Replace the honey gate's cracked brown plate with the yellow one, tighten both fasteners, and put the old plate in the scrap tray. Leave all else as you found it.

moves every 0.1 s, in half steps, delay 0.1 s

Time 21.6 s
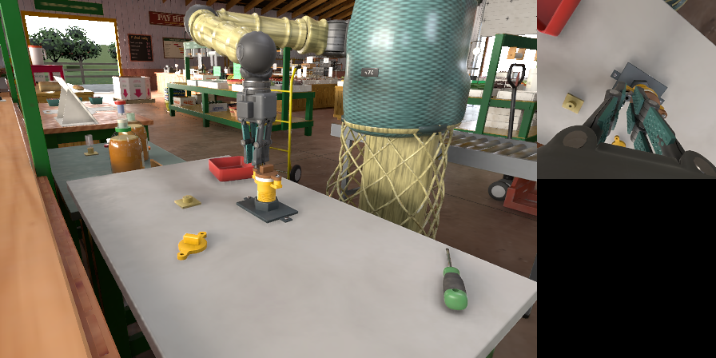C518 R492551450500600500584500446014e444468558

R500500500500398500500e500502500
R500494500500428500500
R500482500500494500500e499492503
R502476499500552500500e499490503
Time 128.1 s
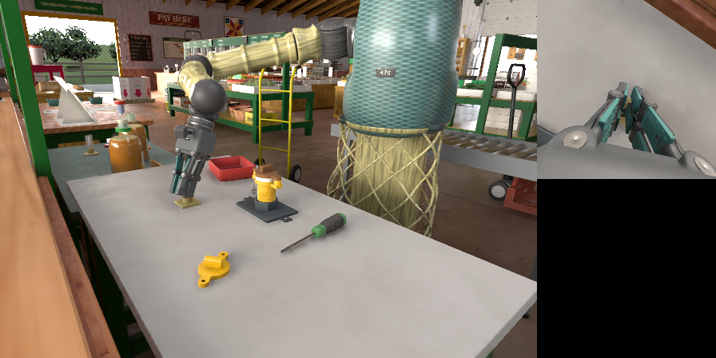C518 R448572446475591467421500562009e434506581

hold
hold
R502500499500500500511
hold
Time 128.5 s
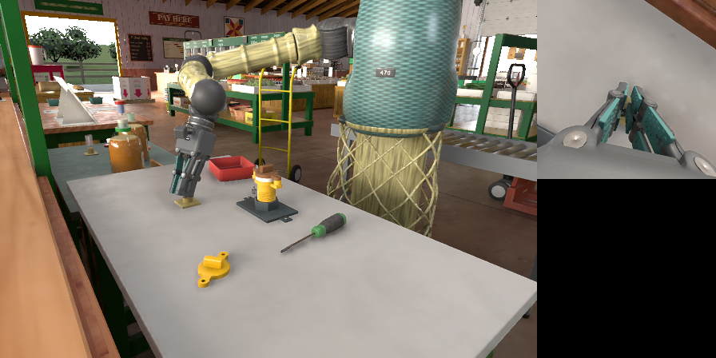C518 R448572446475591467421500562009e434506582

hold
hold
hold
hold
R500486500
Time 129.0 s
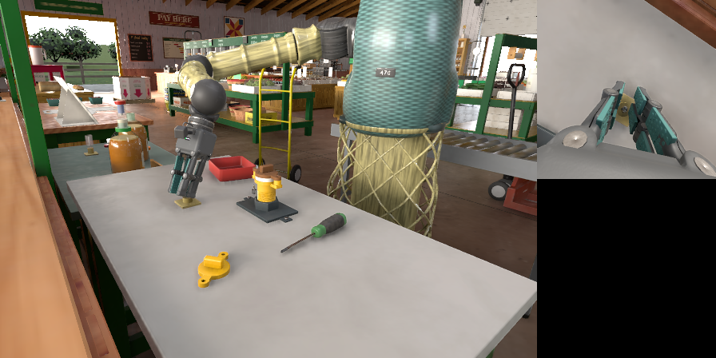C518 R448572446475591467421500562020e434506581

R503472501
R515458499499502503500
R532452496497504504504
R560448493496508505500e502498478
